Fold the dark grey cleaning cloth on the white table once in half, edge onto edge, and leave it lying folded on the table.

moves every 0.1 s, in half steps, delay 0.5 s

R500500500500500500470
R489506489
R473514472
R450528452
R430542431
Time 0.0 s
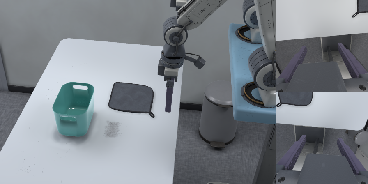C538 R540707611500600500513500599080e595596601 L525711507500600500514500599080e578597507

R419554419
R415564414500498500500
R415570414
R415576416
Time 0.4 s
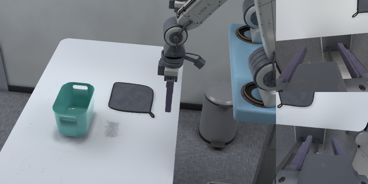C538 R537709607500600500513500599050e591597601 L525711507500600500514500599080e578597507

R417580415
R418582417
R419584419
R421584418
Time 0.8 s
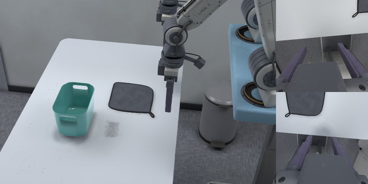C538 R524718595501600501513499599050e575602597 L525711507500600500514500599080e578597507

R421586420498498501500
R421586420
R429576428
R440562438
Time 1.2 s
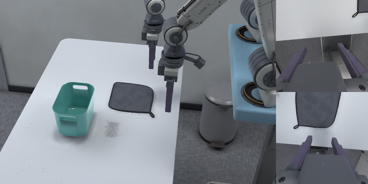C538 R511731581501600501513499599050e559613590 L525711507500600500514500599080e578597507

R458542457
R477524475
hold
hold
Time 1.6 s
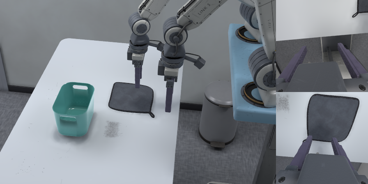C538 R498744569501600500512500599050e546627582 L525711507500600500514500599080e578597507

hold
hold
R500504500
R500520500
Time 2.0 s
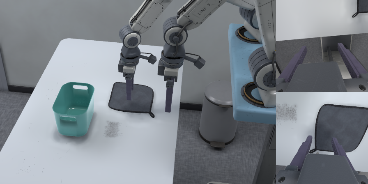C538 R493750564501600500512500599050e542634579 L525711507500600500514500599080e578597507

R502540499
R502556499501500502500
R502564499
R502558499
R500550500
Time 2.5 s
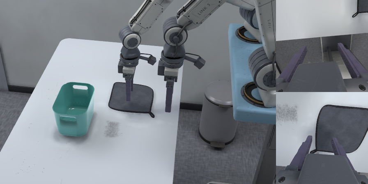C538 R493751563500600500512500599050e542635579 L525711507500600500514500599080e578597507

R502538499
R500528500
hold
R500508500
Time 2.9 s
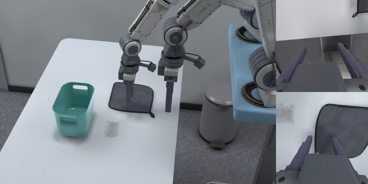C538 R493760563500600500512500599050e539640577 L525711507500600500514500599080e578597507

hold
hold
hold
hold
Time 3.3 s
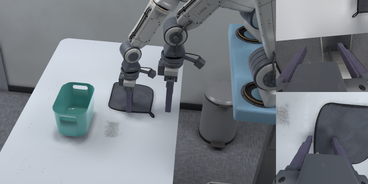C538 R493765563500600500512500599050e537644577 L525711507500600500514500599080e578597507

R500504500
R500508500
R500512500
R500512500
R500500500
hold
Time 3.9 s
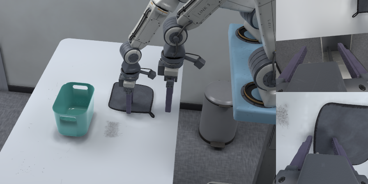C538 R493765563500600500512500599050e537644577 L525711507500600500514500599080e578597507

hold
hold
hold
hold
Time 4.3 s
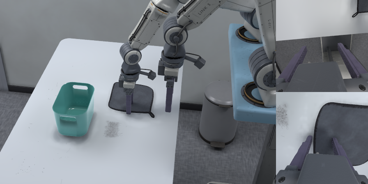C538 R493766563500600501512499599050e537645577 L525711507500600500514500599080e578597507

R500502500
R500502500500500500478
R501502502
R502502504500500500490
R502502506500500500490
R502502506500500500490
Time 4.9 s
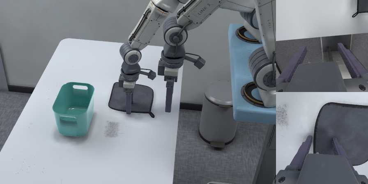C538 R493766563500600500512500599050e537645577 L525711507500600500514500599080e578597507

R502502506500500500491
R502502504500500500494
hold
hold
